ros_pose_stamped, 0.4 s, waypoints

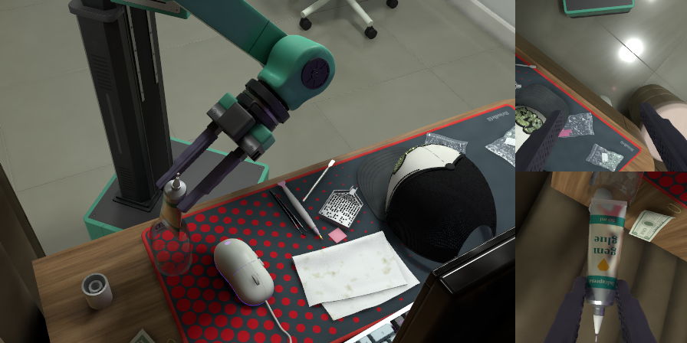R 286 -506 943, -47 -74 -48, 88 -40 -25, 29. L 468 -16 1059, 0 0 -100, 0 100 0, 80. Camera 507 -878 1469, -19 63 -75, 94 33 4
right_pose: {position: {x: 0.2856, y: -0.5062, z: 0.9430}, orientation: {x: 0.687, y: 0.519, z: -0.476, w: 0.179}}
right_gripper: {position: 0.0293}
left_pose: {position: {x: 0.4678, y: -0.0160, z: 1.0592}, orientation: {x: 0.000, y: -1.000, z: -0.001, w: 0.001}}
left_gripper: {position: 0.0800}

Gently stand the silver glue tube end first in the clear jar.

right_pose: {position: {x: 0.2698, y: -0.4994, z: 0.9157}, orientation: {x: 0.711, y: 0.493, z: -0.441, w: 0.237}}
right_gripper: {position: 0.0283}
left_pose: {position: {x: 0.4679, y: -0.0157, z: 1.0591}, orientation: {x: 0.000, y: -1.000, z: 0.000, w: 0.001}}
